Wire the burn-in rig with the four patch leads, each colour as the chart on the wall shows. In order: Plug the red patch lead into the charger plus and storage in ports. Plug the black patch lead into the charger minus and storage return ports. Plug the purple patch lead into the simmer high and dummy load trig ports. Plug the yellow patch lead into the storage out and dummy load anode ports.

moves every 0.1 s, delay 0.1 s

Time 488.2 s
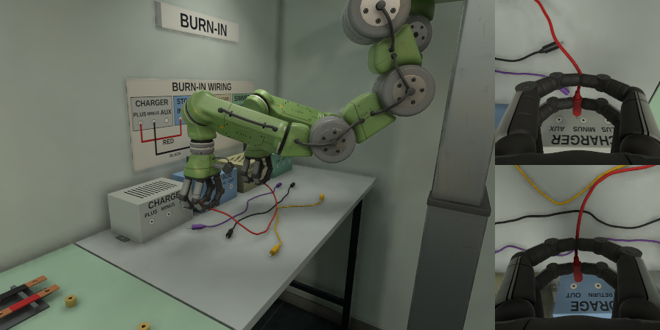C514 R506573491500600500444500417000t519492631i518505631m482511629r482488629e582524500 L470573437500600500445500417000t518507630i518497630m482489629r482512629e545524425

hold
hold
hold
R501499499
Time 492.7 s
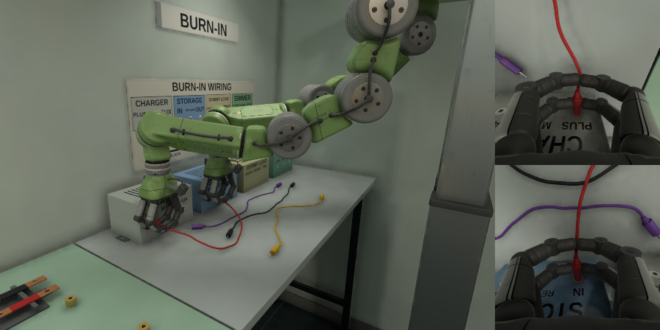C514 R476584479500600501439500420000t519492631i518505631m482510628r482487629e549507492 L444585432500600501444500417000t518508630i518496631m482489629r482511629e520522426

R500500502 L500498501
R502500501 L502498500
R502499501
L501499501
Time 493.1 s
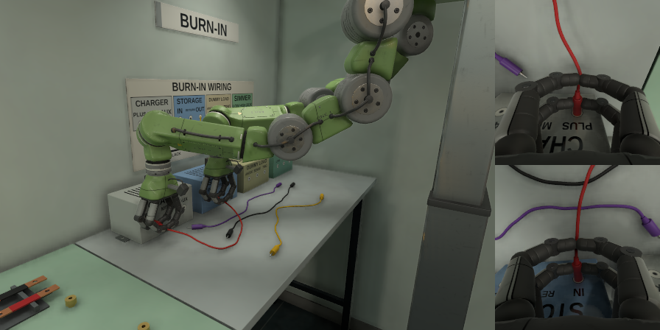C514 R476584479499600501439500421000t519492631i518505631m482511629r482488629e551509492 L444585432499600501443500418000t518508630i518496631m482489629r482512629e522523425

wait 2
Rt499514489i500479484m500481488r500520488 Lt500487491i500520483m500520487r500480488
R500500502t499503494i500493492m500492495r500509494 L500499501t500498496i500506492m500509494r500491495
Rt500491499i500510499m500506501r500496500 Lt500509501i500489498m500495500r500505500
Rt500486500i500517500m500511502r500491501 Lt501514501i500482500m500490501r500510502
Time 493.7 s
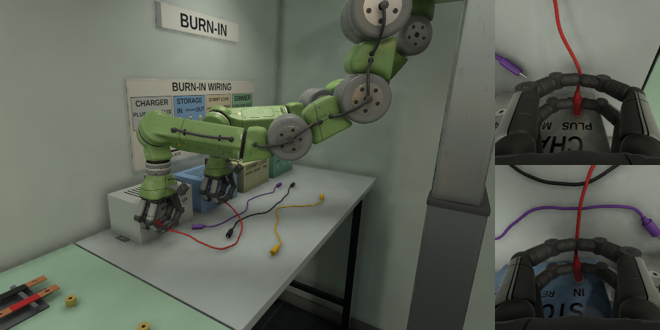C514 R476584479500600500440500420000t518492631i518505630m482511629r482487629e551509492 L444584432499600500443500418000t518508630i518496631m482488630r482512629e522523425

Rt500486502i500518502m500512502r500490502 Lt501514502i500481501m500489501r500511502
R502498500t500492501i500511501 L502498501t500508501i500489501m500492501
R504492499t500498500i500503500m500503500r500497500 L504493499t500502500i500496500m500497500r500503500
R508486497t500501500r500501500 L507486497t500499500m500501500
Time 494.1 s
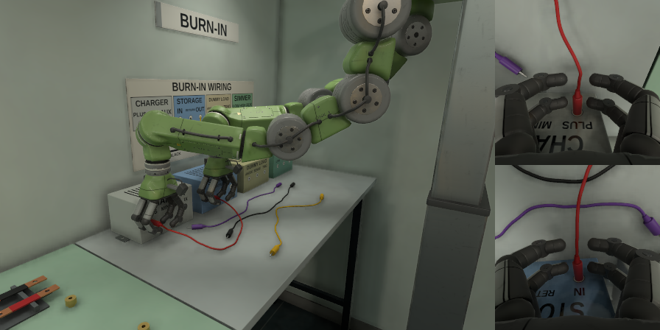C514 R475585480500600500439500420028t518477631i518522630m482522630r482478631e551509492 L444584432500600500443500418028t519523631i518478630m482478631r482522631e522523425

R517478492i500499500m500499500r500501500 L516477493499500500500m500501500r500499500
R527475491499501500500 L526474491499499499500i500501500
R537482499499505499500 L536481496500494499500
R542492509500511499500 L541491505500489499500
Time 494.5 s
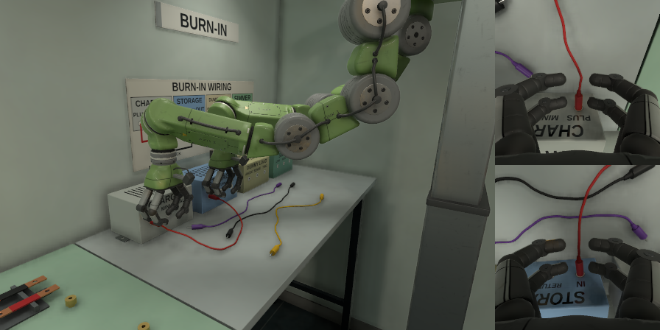C514 R481576477499600500439499421027t518478631i518522630m482522630r482478631e559514492 L450576429500600500444500417028t519522631i518478630m482478631r482522631e527522424

R537498521500515499500 L536497515500484499500
R530500529500518499500 L528498521500482499500
R526500533500519499500 L524499524500481499500
R525500534500520499500 L523499525500481499500
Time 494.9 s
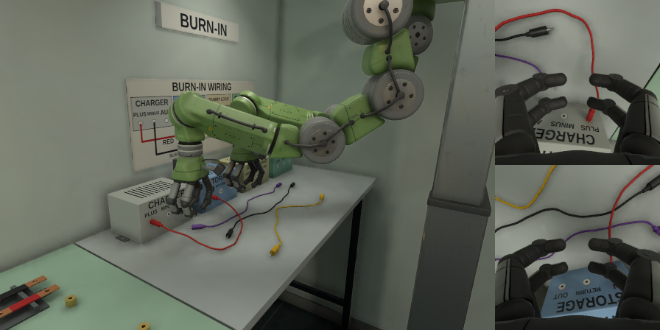C514 R497574484499600499424499435027t518478631i518521630m482522630r482478631e573523497 L465574434500600500463500407027t519522631i518479630m482478631r482522631e540525425

R525500533500520499500 L523499524500481500500
R526500532501519499500 L524499524500481500500
R527500532501519499500 L525498524500481500500
R526500532500519500500e522504509 L524498524500481500500
